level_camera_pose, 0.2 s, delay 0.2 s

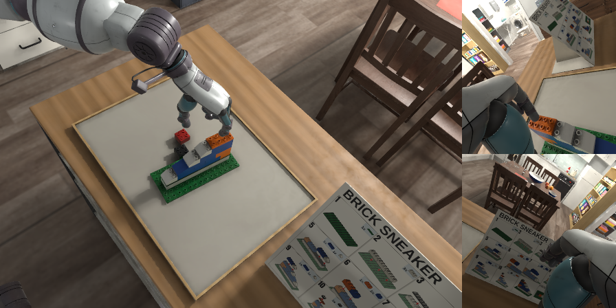R 211 483 -16, 0 100 0, 82 0 57, 119, tips 21 -14 152, 30 130 154, 6 130 155. L 25 693 485, 3 100 -1, -97 4 23, 48, tips 22 -8 153, 21 -99 155, 8 -54 93. Base. Camera 848, 10 85 51, 99 -12 0
R553621246500600500582500557119t500500500i500500500m500500500 L506673371503600499403504523048t500500500i500500500m500500500 B500500500

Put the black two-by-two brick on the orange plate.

L497679374503600500403503476027t500483500i500510500
